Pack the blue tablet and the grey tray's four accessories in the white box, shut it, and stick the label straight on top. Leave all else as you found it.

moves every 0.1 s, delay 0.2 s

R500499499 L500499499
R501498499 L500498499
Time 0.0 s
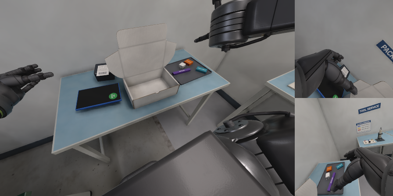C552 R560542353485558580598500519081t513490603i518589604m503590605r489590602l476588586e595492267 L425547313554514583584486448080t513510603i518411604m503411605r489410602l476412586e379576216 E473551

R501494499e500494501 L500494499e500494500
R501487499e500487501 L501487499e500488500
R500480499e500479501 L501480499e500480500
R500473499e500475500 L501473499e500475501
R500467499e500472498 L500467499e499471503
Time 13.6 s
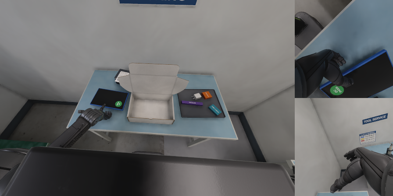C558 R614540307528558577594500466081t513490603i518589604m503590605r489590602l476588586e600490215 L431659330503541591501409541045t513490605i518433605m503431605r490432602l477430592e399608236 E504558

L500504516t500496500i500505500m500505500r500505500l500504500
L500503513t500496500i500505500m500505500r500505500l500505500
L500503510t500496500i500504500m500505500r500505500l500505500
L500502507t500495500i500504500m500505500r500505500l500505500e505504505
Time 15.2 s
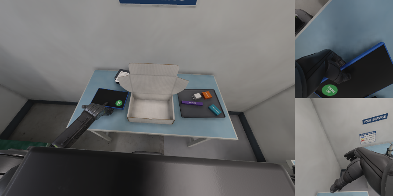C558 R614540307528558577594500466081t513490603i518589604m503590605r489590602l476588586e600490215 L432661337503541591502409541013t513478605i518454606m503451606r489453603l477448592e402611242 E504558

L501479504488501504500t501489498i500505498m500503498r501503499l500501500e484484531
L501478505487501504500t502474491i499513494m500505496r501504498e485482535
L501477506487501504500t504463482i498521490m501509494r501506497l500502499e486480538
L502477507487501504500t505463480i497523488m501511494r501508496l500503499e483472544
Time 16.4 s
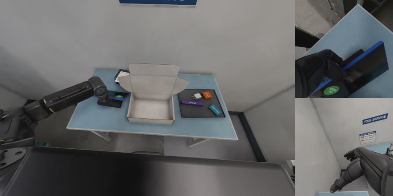C558 R614540307528558577594500466081t513490603i518589604m503590605r489590602l476588586e600490215 L434645344497575567514434574005t514475604i518457605m507456605r489456602l477452591e391579282 E504558

L498462503493500503500t504462479i497522488l500501500e502452523
L496459489e493455507
L495461476e486460494
L494467470t504461478r501503499e483469486
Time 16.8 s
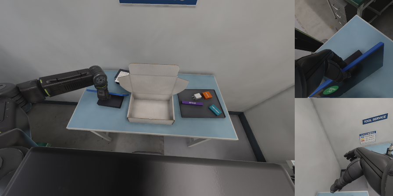C558 R614540307528558577594500466081t513490603i518589604m503590605r489590602l476588586e599490214 L433635345495581559517443580005t514475605i518457605m507457604r490457601l477453591e392564290 E504558

L495474471e486476486
L497483479
hold
hold
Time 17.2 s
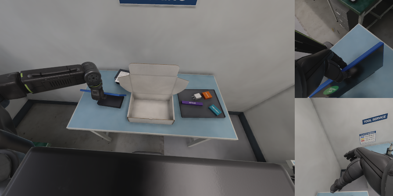C558 R614540307528558577594500466081t513490603i518589604m503590605r489590602l476588586e600490215 L432627338494581558517443580005t514475604i518457605m507457604r490457601l477453591e387556287 E504558

hold
hold
hold
hold
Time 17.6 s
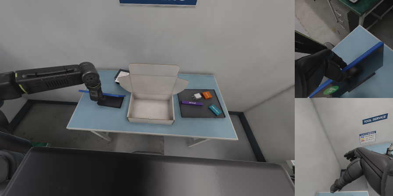C558 R614540307528558577594500466081t513490603i518589604m503590605r489590602l476588586e600490215 L431626336494581558517443581005t514475605i518457605m507457604r490457601l477453591e386555286 E504558

hold
hold
L501497499
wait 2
L502488493e499491499
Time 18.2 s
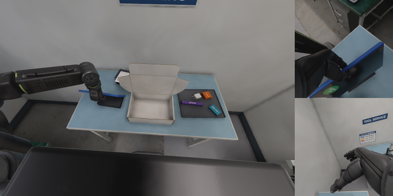C558 R614540307528558577594500466081t513490603i518589604m503590605r489590602l476588586e600490215 L432626336494581558517443581005t514475605i518457605m507457604r490457601l477453591e386555286 E504558

L506479486501499500500e497479499
L517469479501498500500e502470502
L529464474501497500500e507464509
L544465475501497500500t505461477r500503499l501501500e520459522
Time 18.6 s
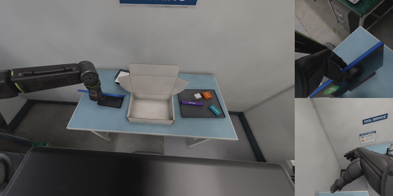C558 R614540307528558577594500466081t513490603i518589604m503590605r489590602l476588586e600490214 L433621333494581559516443580005t514475604i518457605m507457604r490457602l477453591e386550286 E504558

L555471477500497500500e535455534
L562479482500497500500e547453541
L566485485e561455544
L568491488500498500500e565465542
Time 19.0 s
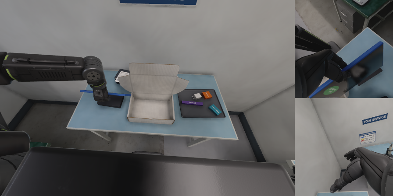C558 R614539307528558577594500465081t513490603i518589604m503590605r489590602l476588586e600490215 L449612327492581559514442581005t514475604i518457605m507457604r490457602l478454591e395537295 E504558

L569495490500498500500e567478539
L570498492501498499500e568491535
L571500493501498499500e568499531
L571502494e569502526
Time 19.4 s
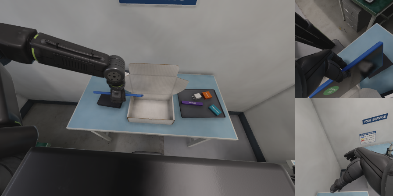C558 R614540307528558577594500465081t513490603i518589604m503590605r489590602l476588586e599490215 L469610324490581558512443581005t514475604i518457605m507457604r490457602l478454591e415528307 E504558

L571503495500499499500e573496519
L570503496500499499500e573498514
L567504497e568502509
L557503498501499499500e555507506
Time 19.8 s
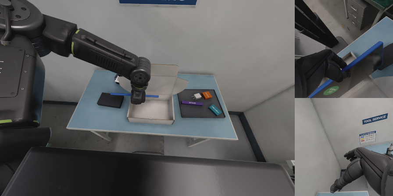C558 R614540307528558577594500465081t513490603i518589604m503590605r489590602l476588586e599490214 L489611323489581558511443581005t514475604i518457605m507457604r490457602l478454591e431528313 E504558

L544503498e542508503
L527501498e526505501
hold
hold
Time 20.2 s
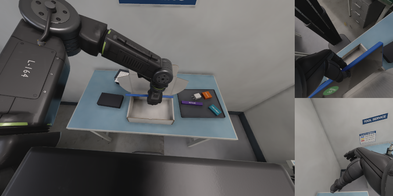C558 R614540307528558577594500466081t513490603i518589604m503590605r489590602l476588586e599490214 L506613323489581558510443582005t514475604i518457605m507457604r490457602l478454591e451530316 E504558

hold
hold
L500498498
L500499499
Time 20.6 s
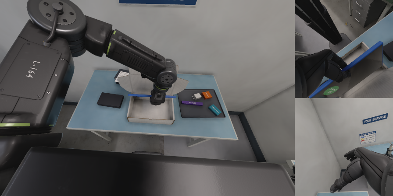C558 R614540307528558577594500466081t513490603i518589604m503590605r489590602l476588586e599490214 L508613323489581558510443581005t514475604i518457605m507457604r490457602l478454591e453530316 E504558

L500506505
L499515511501501500500
L499527513
L499536511
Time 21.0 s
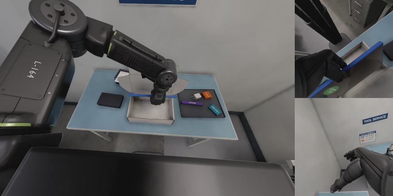C558 R614540307528558577594500466081t513490603i518589604m503590605r489590602l476588586e599490215 L508615324489581558510443581005t514475604i518457605m507457604r490457602l478454591e453532316 E504558

L500542508501501500500e511529504
L500543506e508535504
Re501500502 L499541504e505537503
L499536503
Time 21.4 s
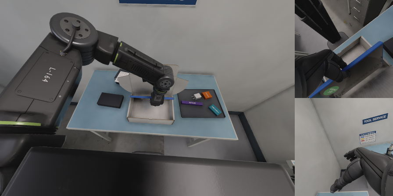C558 R614540307528558577594500466081t513490603i518589604m503590605r489590602l476588586e599490214 L508628328489581558511443581005t514475604i518457605m507457604r490457602l478454591e456541317 E504558

L499530502
L499522500
L499517496
L499513493e499515500
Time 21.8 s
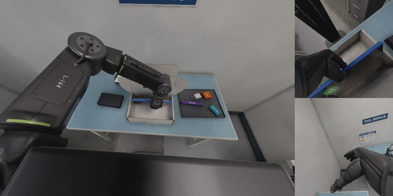C558 R614540307528558577594500466081t513490603i518589604m503590605r489590602l476588586e599490214 L508639329490581558511443581005t514475604i518457605m507457604r490457602l478454591e457550318 E504558

Re501500502 L499508493e499511500
hold
hold
L499499498500500500500
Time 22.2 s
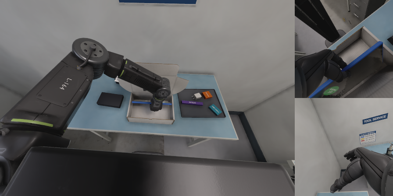C558 R614539307528558577594500466081t513490603i518589604m503590605r489590602l476588586e599490214 L508642328490581558511443581005t514475604i518457605m507457604r490457602l478454591e457553318 E504558

hold
hold
L498498502499500499500t503467484i498517491
L498497503498501498500t501488497i499506498m499502499r500501500
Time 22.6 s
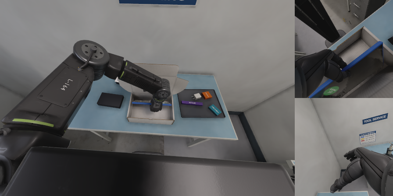C558 R614540307528558577594500466081t513490603i518589604m503590605r489590602l476588586e599491215 L508642327490581558511443581005t514475604i518457605m507457604r490457602l478454591e457554318 E504558

L498500502497501497500t500501500i500499500m500499500r500499500
L498504500497501496500t500501500i500499500r500498500l500498500
L498509497497501496500t500501500i500498500m501498500r500498500l500497500
L499513496497501496500t500501500i500498500m501498500r500497500l500496500e492516499
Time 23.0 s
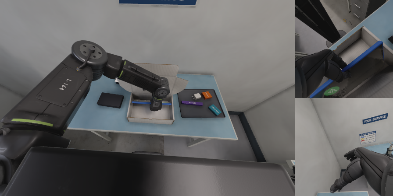C558 R614540307528558577594500466081t513490603i518589604m503590605r489590602l476588586e599491215 L508642328492583556510445583009t514477605i518456606m507456605r490456602l478454591e455555318 E504558

L499517496496502497500t500503499i500491499m501493500r500492500l500493500e492521498
L498519496496502497500t499507499i500485499m499489500r500488500l500492501e491525497
L498522496497501497500t499511500i500478498m498485500r500485500l499486501e495521497
L498523496497501497500t499514500i499474497m498485500r500482500l498485501e495520496
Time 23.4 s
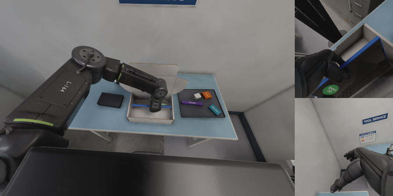C558 R614540307528558577594500466081t513490603i518589604m503590605r489590602l476588586e599491215 L508647327496585552510448585020t514480604i518447605m508447605r490448602l478446591e452560318 E504558

L498523496t499516500i499480499m497482500r500482500l500478497e496522495
L498522497t499517500i499486501m498484501r500484501l501478494e496525494
L498521498t500517499i500490502m498481500r500484500l502479490
L498518500499500499500t500512499i500490500m499484500r500485500l501485490
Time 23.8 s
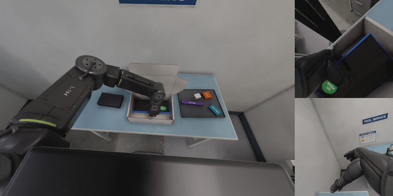C558 R614540307528558577594500466081t513490603i518589604m503590605r489590602l476588586e599491215 L508655326499586550510450586062t512498605i517420604m505427606r490426602l476419589e451567316 E504558

L499513501495500499500m499489499r500490499l500496497
L500508501491499500500i500498499r500493499l499501501
L500505500487499501500l499503502
L500505499484499501500i500502501e510510496
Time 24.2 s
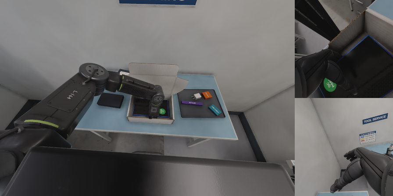C558 R614540307528558577594500466081t513490603i518589604m503590605r489590602l476588586e599491215 L508660326499589547509454588080t512510603i518408603m503411605r490411602l477411585e452573315 E504558

L499504498484499501500i500503501e511509496
L499503497486500500500e510507497
L499500496490500500500
L499496495
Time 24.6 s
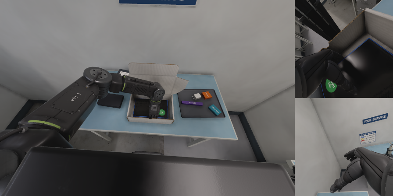C558 R614540307528558577594500466081t513490603i518589604m503590605r489590602l476588586e599491215 L508662326497594533509467594080t512510603i518411604m503410605r490409602l476412585e454575314 E504558

L499485497
L499474498500500500500
L499462500502500500500
L499452501503500500500e488464510
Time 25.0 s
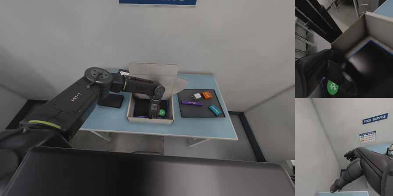C558 R614540307528558577594500466081t513490603i518589604m503590605r489590602l476588586e599491215 L508659325497596527509474596080t512510603i518411604m503411605r490409602l476412585e454574314 E504558

L499448500505500500500e492455511
L499449498505500500500e492455509
L498458497505500500500
L499469496
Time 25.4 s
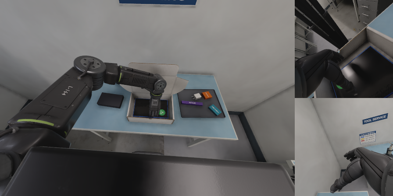C558 R614540307528558577594500466081t513490603i518589604m503590605r489590602l476588586e599491215 L508643325497595531509469595080t512510603i518411604m503411605r490409602l476412585e451562317 E504558

L499481497502500500500
L499490498
hold
hold
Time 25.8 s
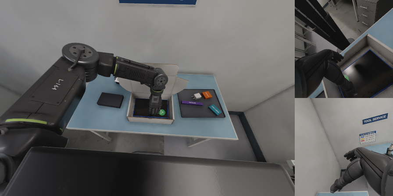C558 R614539307528558577594500466081t513490603i518589604m503590605r489590602l476588586e599490214 L508635325497594534509466594080t512510603i518411604m503411605r490409602l476412585e449555318 E504558

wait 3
L498500499
hold
hold
L498500499
hold
hold
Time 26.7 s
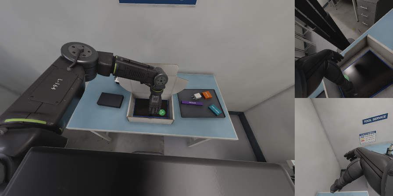C558 R614539307528558577594500466081t513490603i518589604m503590605r489590602l476588586e599490214 L508635324497594534509466594080t512510603i518411604m503411605r490409602l476412585e449555318 E504558

hold
hold
L499499499
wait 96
R497502500500499502500
R494508504499497507500e504501504
R490517509499495514500e507503506
R484526514499492522500e511506508
R476532520500490530500e515510510
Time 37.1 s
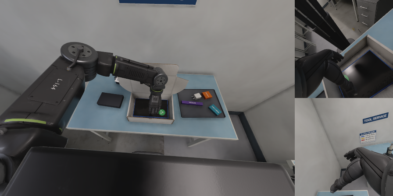C558 R613540308526558577594502466081t513490603i518589604m503590605r489590602l476588586e600491215 L508635324497594534509466594080t512510603i518411604m503411605r490409602l476412585e449555318 E504558

R467534526502487538500e519513512
R458532531505485546500e522517513
R451525537510485553500e526521516
R448512543516486558500e528526517
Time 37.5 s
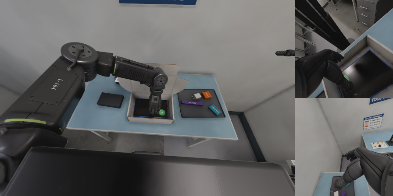C558 R605552315496562578591535477081t513490603i518589604m503590605r489590602l476588586e605495219 L508635324497594534509466594080t512510603i518411604m503411605r490409602l476412585e449555318 E504558

R451494549523489562500e531533519
R459475556532492565500e536543522
R472459560540495567500e541559526
R490450557547499567500
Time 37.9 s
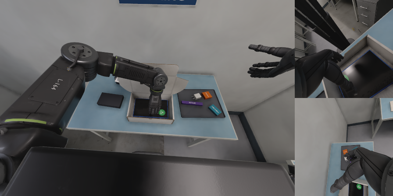C558 R589556327457538582561579496081t513490603i518589604m503590605r489590602l476588586e612500223 L508635324497594534509466594080t512510603i518411604m503411605r490409602l476412585e449555318 E504558

R512449547549506566500
R532461534541513571500e533603524
R542487521522515585500e522609519
R539517512499508603500e510612513
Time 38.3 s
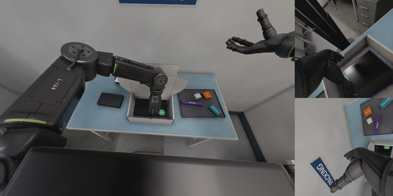C558 R584538347458455578488589545081t513490603i518589604m503590605r489590602l476588586e627528233 L508635324497594534509466594080t512510603i518411604m503411605r490409602l476412585e448555318 E504558

R535544507484500622500
R544566503481498637500e487607498
R560586497485507643500e479596490
R573607488489521641500e474582484
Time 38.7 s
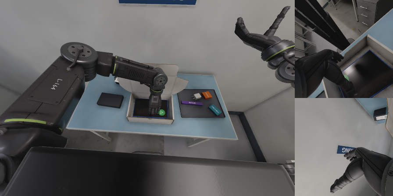C558 R599542352531447579419530551081t513490603i518589604m503590605r489590602l476588586e629562235 L507635324497594534509466594080t512510603i518411604m503411605r490409602l476412585e448555318 E504558

R573625476491534632500e472568481
R561634462491542618500e472556479
R542632452491546603500e473546478
R524621445490546587500e474538479
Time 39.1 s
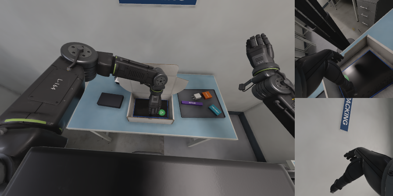C558 R622578349560542568471432567081t513490603i518589604m503590605r489590602l476588586e621586229 L507635324497594534509466594080t512510603i518411604m503411605r490409602l476412585e448555318 E504558

R509605445490544571500e477530482
R500584449490538556500e480523485
R495563458491530541500e485516489
R494541470493521527500e490511493
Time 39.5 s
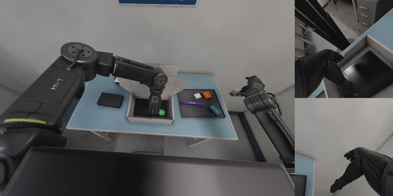C558 R630614334524587544557451565081t513490603i518589604m503590605r489590602l476588586e614595224 L507635324497594534509466594080t512510603i518411604m503411605r490409602l476412585e448555318 E504558

R495523482496512515500e495506497
hold
hold
R499500498499501500500
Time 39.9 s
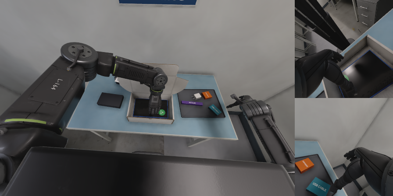C558 R627632323499594534587484547081t513490603i518589604m503590605r489590602l476588586e610599220 L507635324497594534509466594080t512510603i518411604m503411605r490409602l476412585e448555318 E504558

R499499499
hold
R499498500500500500500
hold
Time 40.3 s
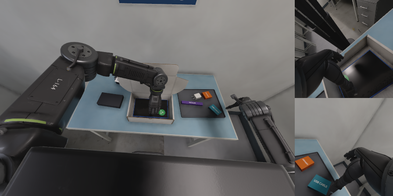C558 R627632322499594533588485546081t513490603i518589604m503590605r489590602l476588586e610599221 L507635324497594534509466594080t512510603i518411604m503411605r490409602l476412585e448555318 E504558

R499499499
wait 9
R495510502t500501501i500499501m500498500r500498500l500499501 L489498498500496499500
R490523505i500499500m500499500r500495500l500497502 L476496496500492498500
R484539509t500512503i500494502m500497501 L458493495500486497500
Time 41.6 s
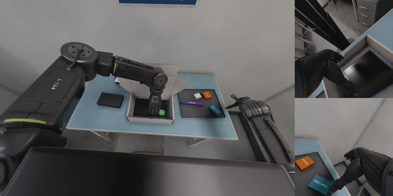C558 R627632322499595533588485546081t513490603i518589604m503590605r489590602l476588586e610599221 L507635324497594534509466594080t512510603i518411604m503411605r490409602l476412585e448555318 E504558

R480548512t500503501i500498500m500498500r500499500l500499500 L446491493499482497500e441487492
R480547512t500508502i500499500r500499500l500499501 L446491493499481497500
R483539510t500515502i500495501m500496500 L454492493499484498500
R489525506t501525501i500492501m500494500r500499500 L470495494499489499500
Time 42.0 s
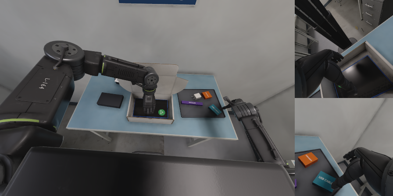C558 R623644325499595533588485546076t513496605i518583606m503587606r490586602l477584588e604606224 L495633323495594534494466594080t512510603i518411604m503411605r490409602l476412585e431552316 E504558

Rt500518501i500495501m500496501
Rt500486498i500510498m500501500
Rt499478497i500512497
Rt500480497
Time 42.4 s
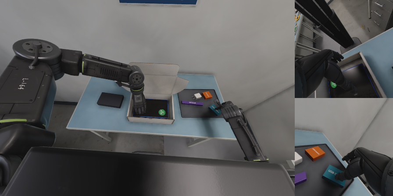C558 R620652328499595533587485546048t513517607i517573608m503582606r490585602l476584588e601610226 L486631322493594532482467593080t512510603i518411604m503411605r490409602l476412585e424550314 E504558

hold
hold
Rt500499500
hold
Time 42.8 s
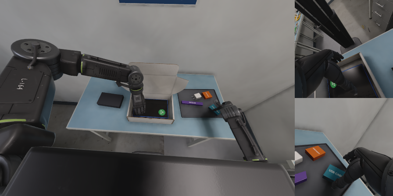C558 R620653328499594533588485546076t513494604i517581607m503584606r490585602l476584588e601610226 L486631322492594532482467593080t512510603i518411604m503411605r490409602l476412585e423550314 E504558

R500498498
hold
hold
hold
R499499499
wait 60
R499501499t500501500i500504499l500501499 L497499499
R499510501t500505500i500501499m500496500r500495500l500498501e498500504 L488498498500496499500
R499519502t500505500l500499501 L477496497499492499500
